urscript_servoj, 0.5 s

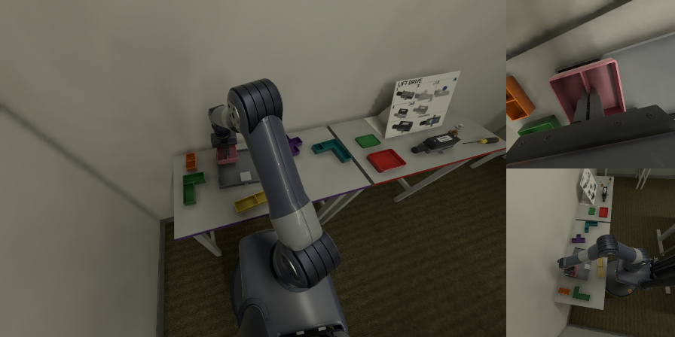R joints -22 53 69 0 58 19, 567 201 72, 1 0 -100, 5 -100 1, 2. Torso joints 547. Base. Camera 13 145 712, 57 -8 -82, -13 -99 0
servoj([-0.3795, 0.9204, 1.1984, -0.0071, 1.0180, 0.3286])
rq_move(250)
set_torso([0.547])
set_base([0.000, 0.000, 0.0000])

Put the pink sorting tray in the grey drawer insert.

servoj([-0.3819, 0.9552, 1.2052, -0.0028, 0.9854, 0.3287])
rq_move(255)
